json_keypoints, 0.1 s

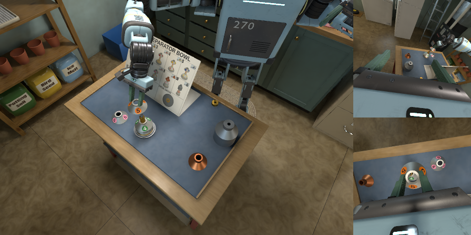R 566 -456 223, 34 -14 -93, -38 -92 0, 35. L 422 185 521, 64 -66 -39, -67 -73 13, 110. Base. Camera 1064 -186 903, -55 -11 -83, -19 98 0
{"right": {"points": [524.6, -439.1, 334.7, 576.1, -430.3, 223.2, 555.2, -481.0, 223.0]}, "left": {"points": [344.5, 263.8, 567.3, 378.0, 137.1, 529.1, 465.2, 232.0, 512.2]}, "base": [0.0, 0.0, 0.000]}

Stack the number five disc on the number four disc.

{"right": {"points": [540.7, -435.9, 323.5, 585.6, -441.3, 211.9, 578.8, -460.1, 211.8]}, "left": {"points": [344.4, 263.5, 567.4, 377.8, 136.8, 529.2, 465.1, 231.7, 512.3]}, "base": [-0.2, -0.1, 0.000]}
